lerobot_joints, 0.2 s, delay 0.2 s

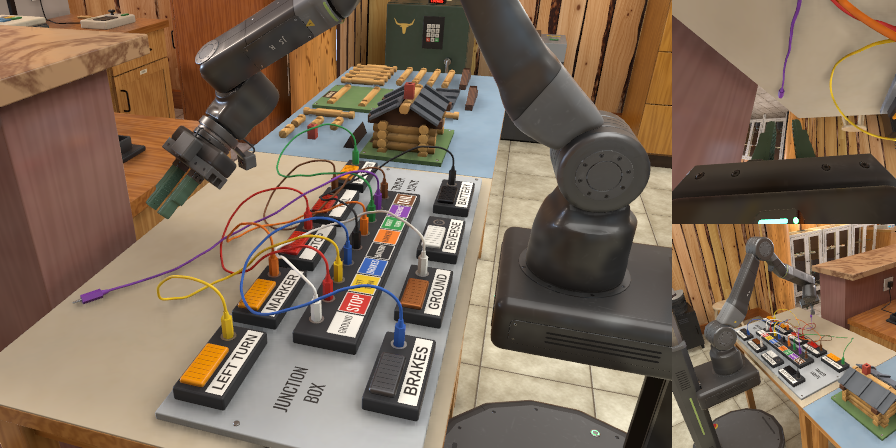R joints -5 46 75 62 41 74, 686 154 129, 43 62 -66, -89 42 -18, 21. Torso joints 369. Base. Camera 181 868 532, 26 -85 -46, -95 -30 0
{"j1.pos": -5.1, "j2.pos": 46.1, "j3.pos": 74.9, "j4.pos": 61.6, "j5.pos": 41.1, "j6.pos": 73.5, "grip.pos": 19, "t1.pos": 369.2, "forward.pos": 0.0, "left.pos": 0.0, "turn_left.pos": 0.0}

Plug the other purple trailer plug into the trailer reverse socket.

{"j1.pos": -8.6, "j2.pos": 54.7, "j3.pos": 68.8, "j4.pos": 66.3, "j5.pos": 36.1, "j6.pos": 85.5, "grip.pos": 19, "t1.pos": 369.2, "forward.pos": -0.2, "left.pos": 0.0, "turn_left.pos": 0.0}
